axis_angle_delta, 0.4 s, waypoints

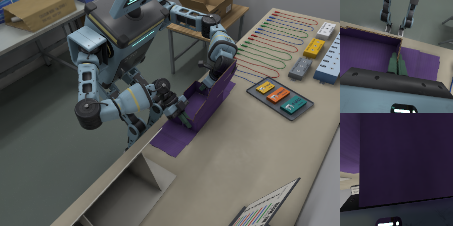R 585 -205 35, 70 0 -71, 1 100 0, 2. L 510 23 46, -53 0 -85, 0 100 0, 2. Base. Camera 1027 -837 913, -46 53 -72, 80 60 -7

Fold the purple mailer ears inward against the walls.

right position: -0.1 0.0 -0.6; rotation: -0.68 0.61 0.41 0.5; gripper: 0.0
left position: 0.0 0.0 0.0; rotation: 0.08 1.00 0.00 0.5; gripper: 2.1
